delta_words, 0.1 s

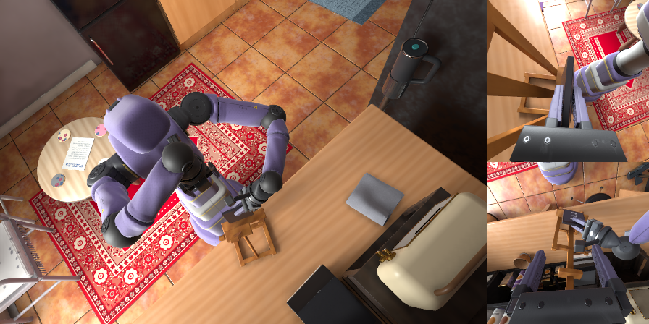R -211 701 232, 1 100 1, 78 -1 62, 68. L -165 923 214, -66 70 -25, -33 3 94, 14. Camera 1122, -14 92 37, 99 15 0

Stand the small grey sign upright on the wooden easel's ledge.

R right 0 tipaway 0 L right 1 down 4 near 2 tipaway 0 close 14
